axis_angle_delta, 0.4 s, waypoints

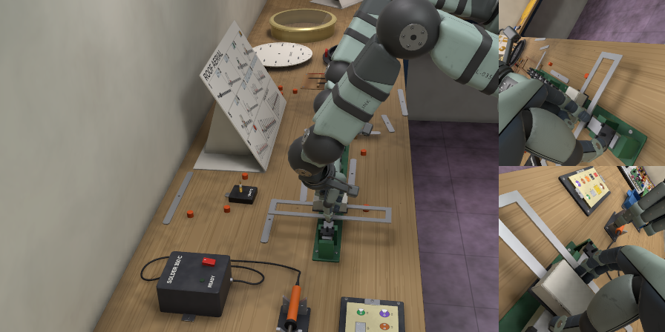R 458 22 874, 0 -5 -100, -1 100 -5, 52, tips 13 7 104, 20 72 105, 6 71 105, -8 34 55. L 444 140 921, 0 0 -100, 28 96 0, 14, tips 12 -21 104, 13 -58 105, 5 -36 62, -9 -34 55. Base. Camera 371 1168 1638, 19 -84 -51, -98 -20 -5

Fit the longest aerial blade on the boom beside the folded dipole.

right position: 0.0 0.1 4.9; rotation: 1.00 0.00 0.01 2.7; gripper: 5.3; thumb: 0.0 0.0 0.0; index: 0.0 0.0 0.0; middle: 0.0 -0.1 0.0; ring: 0.0 0.0 -0.1
left position: 0.0 0.0 0.0; rotation: 0.99 -0.16 0.01 0.1; gripper: 1.3; thumb: 0.0 0.0 0.0; index: 0.0 0.0 0.0; middle: 0.0 0.0 0.0; ring: 0.0 0.0 0.0
base: 0.0 0.0 0.0
